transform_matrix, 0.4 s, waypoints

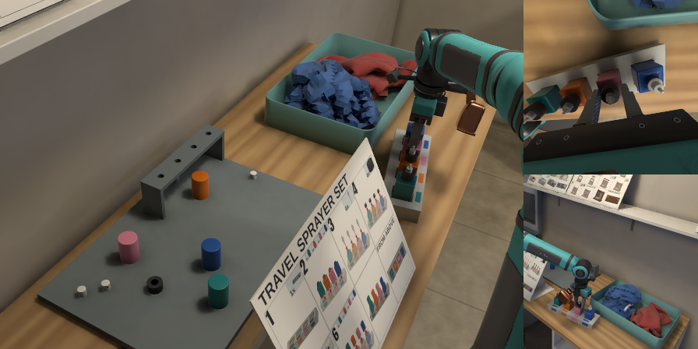R 469 -455 98, 0 1 -100, 36 -93 -1, 35. Base. Camera 78 595 824, 49 -61 -63, -75 -66 5
matrix: 0.933 0.360 0.002 0.469 0.360 -0.933 0.009 -0.455 0.005 -0.007 -1.000 0.098; gripper: 0.035
base: 0.000 0.000 0.000

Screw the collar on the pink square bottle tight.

matrix: 0.209 0.978 -0.003 0.468 0.978 -0.209 0.005 -0.454 0.005 -0.005 -1.000 0.098
